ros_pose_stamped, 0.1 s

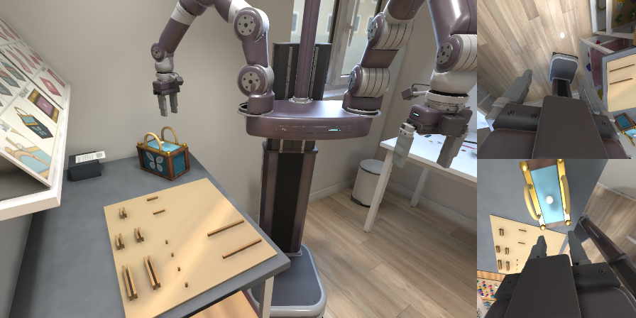R -72 -525 287, 0 0 -100, -85 53 0, 45. L 426 164 325, 0 0 -100, 0 -100 0, 94. Base. Camera 923 -259 578, -89 2 -45, 1 100 1
right_pose: {position: {x: -0.0722, y: -0.5250, z: 0.2873}, orientation: {x: 0.482, y: -0.876, z: 0.002, w: 0.002}}
right_gripper: {position: 0.0448}
left_pose: {position: {x: 0.4258, y: 0.1641, z: 0.3248}, orientation: {x: -1.000, y: 0.000, z: 0.000, w: 0.001}}
left_gripper: {position: 0.0940}
base: {forward: 0.0000, left: 0.0000, turn_left: 0.000}

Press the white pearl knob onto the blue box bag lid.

right_pose: {position: {x: -0.0686, y: -0.5159, z: 0.2836}, orientation: {x: 0.483, y: -0.876, z: -0.001, w: -0.002}}
left_pose: {position: {x: 0.4256, y: 0.1636, z: 0.3249}, orientation: {x: -1.000, y: 0.000, z: 0.001, w: 0.000}}
base: {forward: 0.0000, left: 0.0001, turn_left: 0.000}
